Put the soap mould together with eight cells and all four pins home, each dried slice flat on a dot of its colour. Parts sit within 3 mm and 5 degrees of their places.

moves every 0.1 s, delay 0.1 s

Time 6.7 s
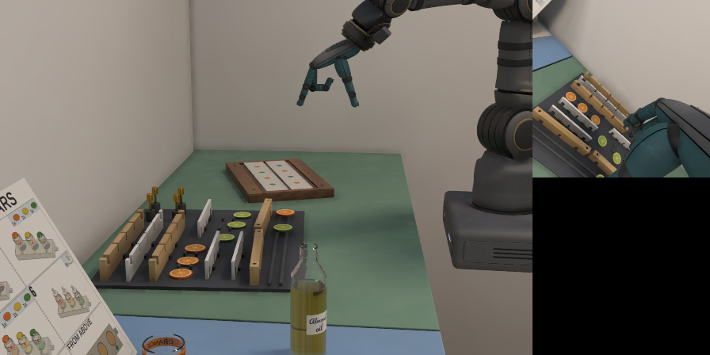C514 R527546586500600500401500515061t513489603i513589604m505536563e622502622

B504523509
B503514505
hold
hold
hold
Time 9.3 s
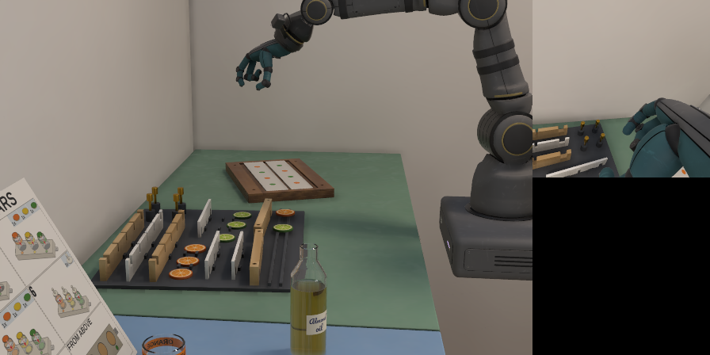C514 R490547642463589474441499581030t513510593i513568592m505537562e601504618

R487537545494521510500
R490553534495516508500
R493564525497511505500t500499500
R495570518
R497573513
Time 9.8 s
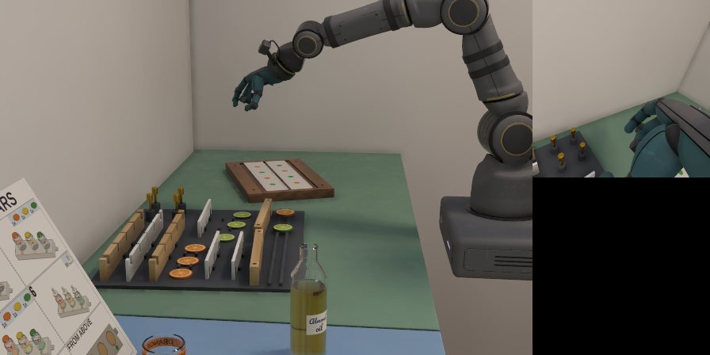C514 R485565656450583477459500591034t512507593i512571594m505537562e594507619

R498574509500501501500
R498575506
R499574505
R499574504
R500571503
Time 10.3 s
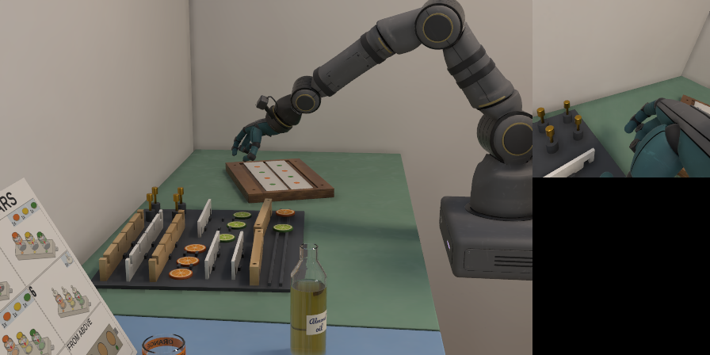C514 R484594659449583477459500591035t512507593i512571594m505537562e581515618

R500565502
R500553501
R501540501
R501525500
hold
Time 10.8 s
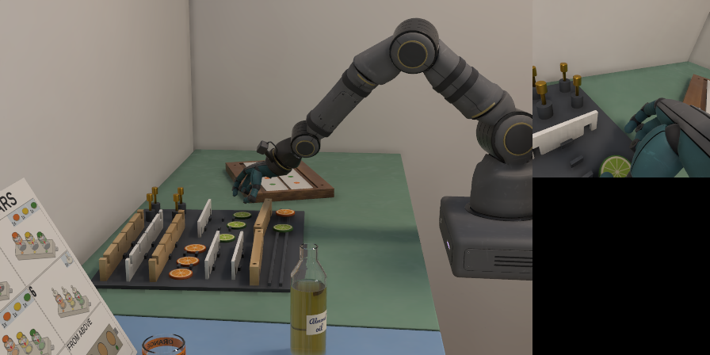C514 R485615659449583477460500591035t512507593i512571594m505537562e570525616

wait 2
R500500501
hold
R500501501
R500506501
R501511502500500499500
R501515502
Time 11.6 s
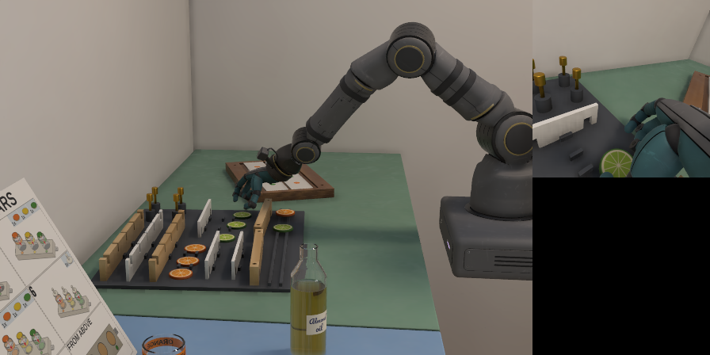C514 R485617659449583478460500591035t512507593i512571594m505537562e569526616

R501516502
R501516501
R500514501
R500510500
hold
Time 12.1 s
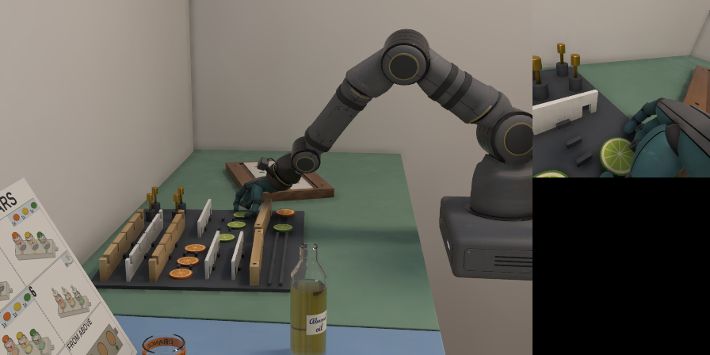C514 R485623659450583478460500591034t512507593i512571594m505537562e567530616

Rt502500500i500501500
R500503500t500502499i500498498
Rt500506498i500495498
hold
Ri500495500
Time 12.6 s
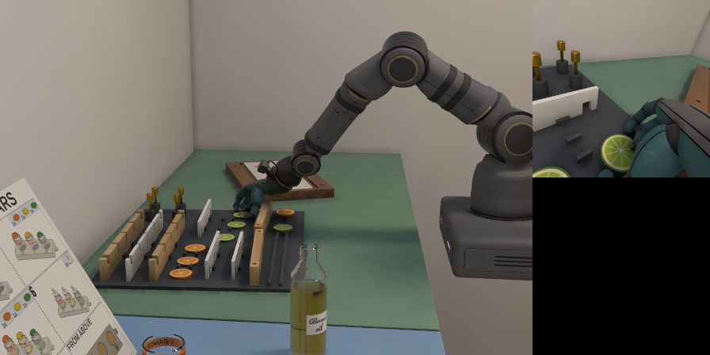C514 R485623659449583478460500591030t514510591i513568591m505537562e566530616

Rt500506499i501495500
Rt500505500i500495500
Rt500501500i500499500
Rt500501500i500498500m500500499
Rt500502499i501496499m500500497
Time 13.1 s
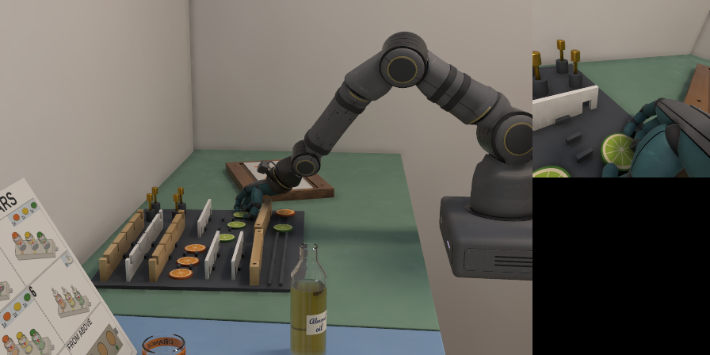C514 R485623659449583478460500591025t514514591i513565591m505537562e566530615

hold
Rt500504499m500500497
Ri500495499m500500497
Rt500502500i500497500
Ri500498500m500500498
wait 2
R500496500
R500492500
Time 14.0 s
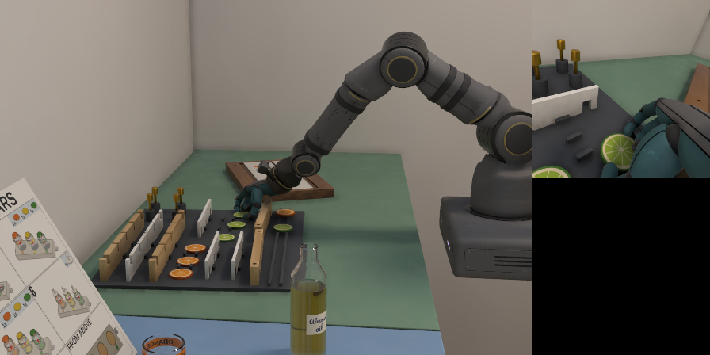C514 R485623659450583478460500591024t514514591i514564591m505537557e566530616

R500485501m500500501
R500478501
R501467504
R503458509
R510459526
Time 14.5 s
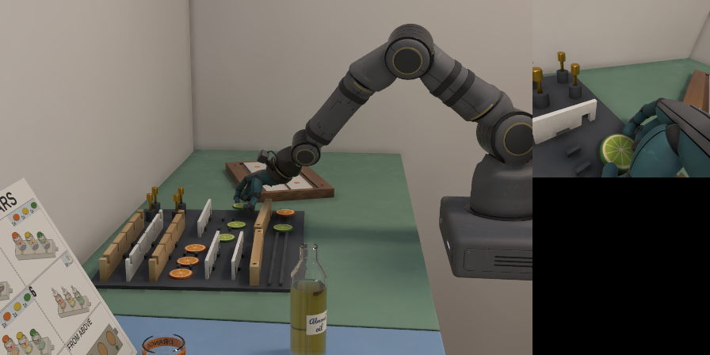C514 R485614660449583478460500592024t514514591i514564591m505537557e571524617

R518467543
R524479558
R527487565
R527493567
R528496568
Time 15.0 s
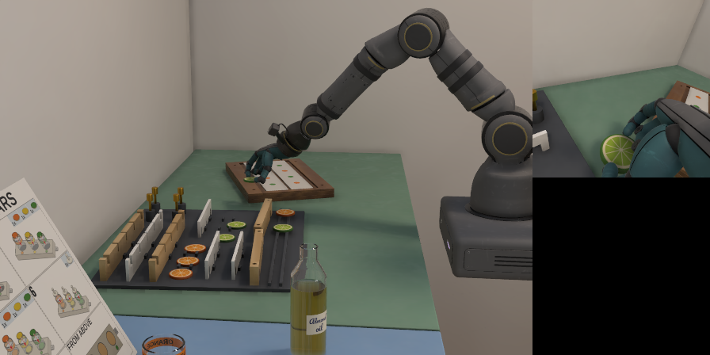C514 R493606680450584478460500592024t514514591i514564591m505537557e581518635

R528498568
R529499569
R528499569
R528500569500500501500
R528501569e550539559
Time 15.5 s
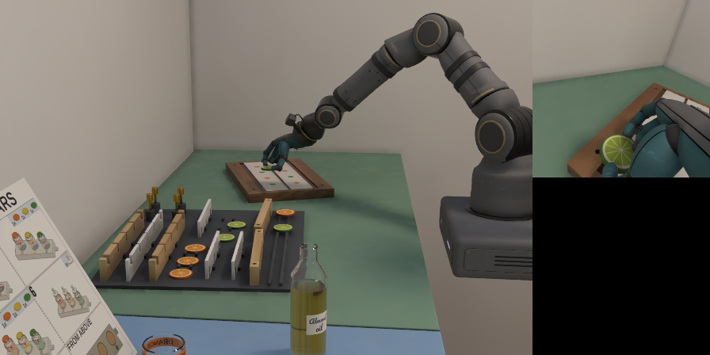C514 R503606706450584477459500591024t514514591i514564591m505537557e595524659

R529504569e548546554
R528509566e542550545
R525514559
R519519543
R512520527
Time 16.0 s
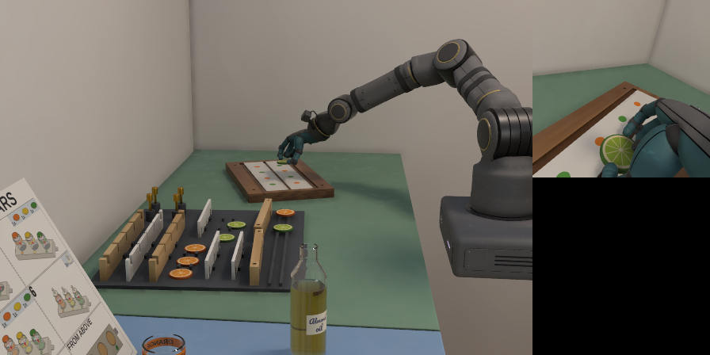C514 R513609730450583477459500591024t514514591i514564591m505537557e609542676

R506515513500500501500
R502509505
hold
hold
hold
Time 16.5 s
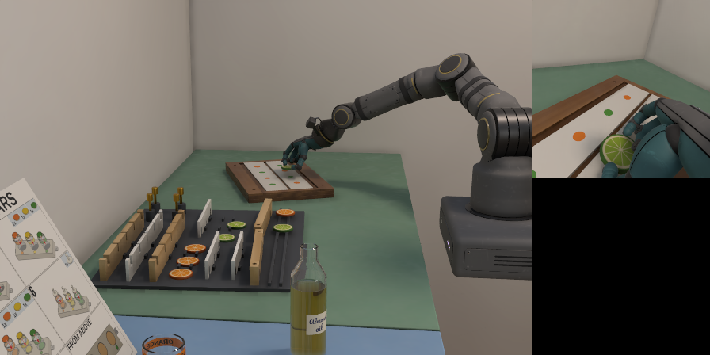C514 R515613733449583477459500591024t514514591i514564591m505537557e610547678

hold
hold
hold
R499499499
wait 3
R501506500
R503513500
R503517500
R502516500
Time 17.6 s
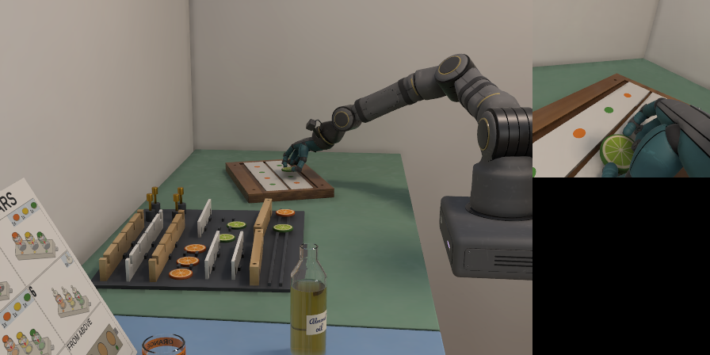C514 R515616733449583477459500591024t514514591i514564591m505537557e610548679

R501511500t500501500i500499500
R500506500t500499500i500501500
Rt499498500i500502500
Rt500497500i500503500
Rt499497500
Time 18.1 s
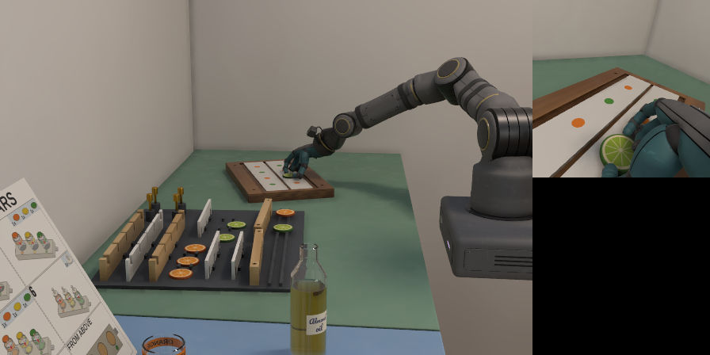C514 R516619733449583477459500591027t513512591i514566591m505537557e610549679

Rt500495502i499506502m500500502
Rt500495502m500500503
Rt501496502m500500504
hold
Ri500502501
Rm500500501
Ri499502501
Rt498500500
hold
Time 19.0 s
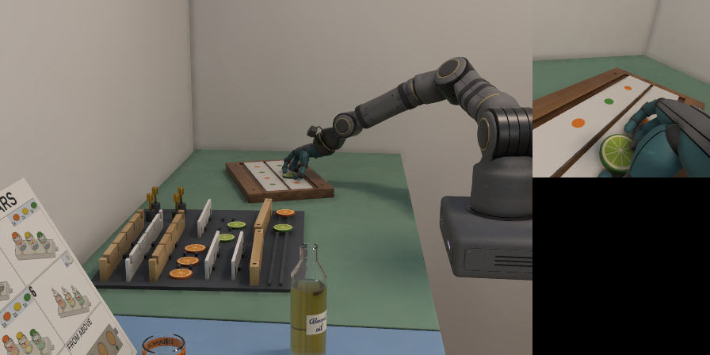C514 R516619733449583477459500591035t513507593i513571594m505537562e610549679

Rt499500500
hold
R500499500
R499490499
R499478495
R497467481500499500500
R496464463500498500500i501499500
R495471445500497500500
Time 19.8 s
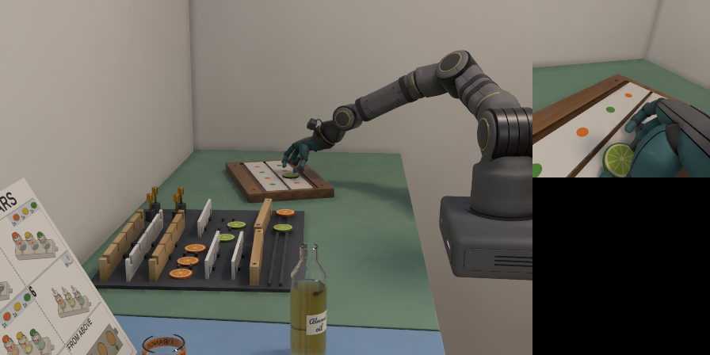C514 R515611729449583477459500591035t513507593i512573594m505537562e611541676

R493482433500496500500
R492492427500495499500
R489498424499495499500
R486500425499495499500
R483500426499495500500
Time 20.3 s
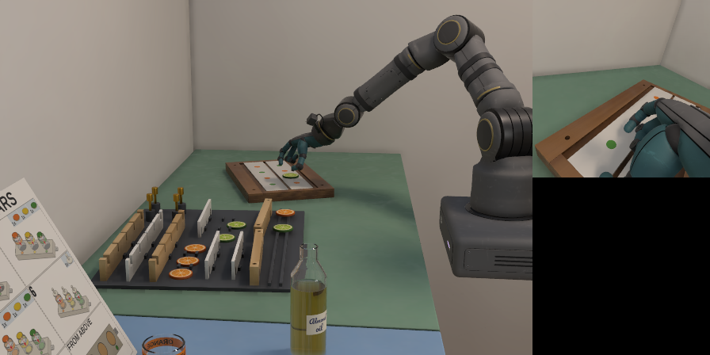C514 R512607702451583474453500588035t513507593i513572594m505537562e603522660

R480499427500495500500
R479499427500495500500
R481498427500496500500
R485499426500496500500
R491499425500496500500
